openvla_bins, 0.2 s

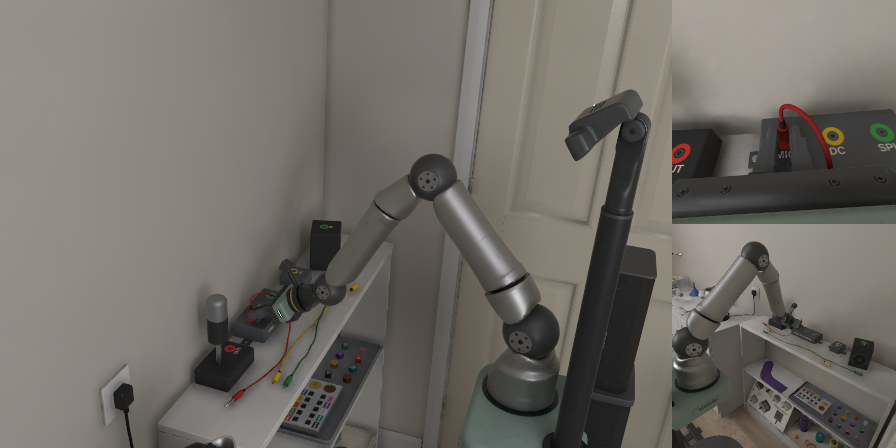R -198 218 1835, -82 31 48, 34 -41 85, 11. Camera 1069, 3 -90 -44

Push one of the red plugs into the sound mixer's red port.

128 128 128 128 127 129 61
